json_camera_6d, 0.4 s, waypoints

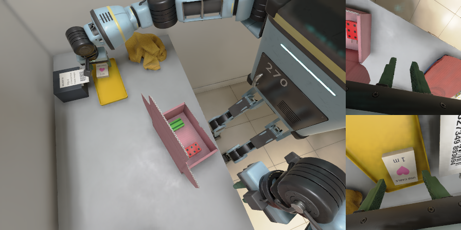R -341 -234 755, -12 9 99, -97 20 -13, 72. L 188 207 429, -12 46 88, 52 78 -33, 29. Base. Camera 646, 5 -42 -91
{"right": {"position": [-0.341, -0.234, 0.755], "rotation": [0.205, 0.977, -0.063, -0.972, 0.195, -0.131], "gripper": 0.072}, "left": {"position": [0.188, 0.207, 0.429], "rotation": [0.843, -0.420, 0.337, 0.524, 0.784, -0.333], "gripper": 0.029}, "base": [0.000, 0.000, 0.000]}

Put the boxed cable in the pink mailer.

{"right": {"position": [-0.344, -0.233, 0.778], "rotation": [0.205, 0.977, -0.062, -0.972, 0.196, -0.133], "gripper": 0.072}, "left": {"position": [0.188, 0.207, 0.429], "rotation": [0.843, -0.420, 0.337, 0.524, 0.784, -0.333], "gripper": 0.029}, "base": [0.000, 0.000, 0.000]}
